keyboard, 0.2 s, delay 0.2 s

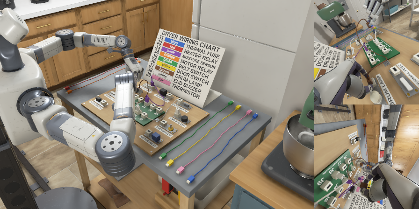R -94 638 1036, 55 64 54, -70 0 71, 5, tips 16 33 124, 16 60 125, 6 45 66, -10 42 58, -22 41 53. L -144 737 1254, -12 98 -17, -70 4 71, 10, tips 15 -29 124, 15 -65 125, 7 -43 70, -10 -41 61, -22 -40 56. Base. Camera 789, -1 57 82, 100 2 0

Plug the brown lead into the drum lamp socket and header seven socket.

R> x4 L> d1 r13 w1 middle 0 1 1 ring 0 0 1
